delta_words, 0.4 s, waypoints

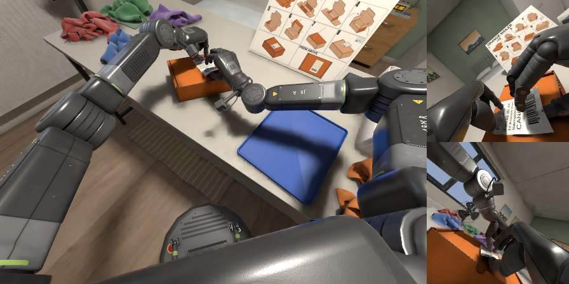R 1 359 500, -44 57 69, -31 -82 48, 23, tips 16 24 124, 21 62 126, 3 62 126, -13 63 121, -28 64 109. L -23 374 585, 26 91 31, -58 41 -71, 0, tips 15 -35 122, 18 -51 125, 6 -44 64, -10 -42 57, -22 -41 52. Base. Camera 1246, 3 88 47, 100 -4 0

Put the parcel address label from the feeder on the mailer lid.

R right 10 up 1 near 19 close 4t499504500i501501500m500500500r500499500l500500500 L down 2 tipaway 0t501488496i502514493m500500499r500500499l500499500 B500500500
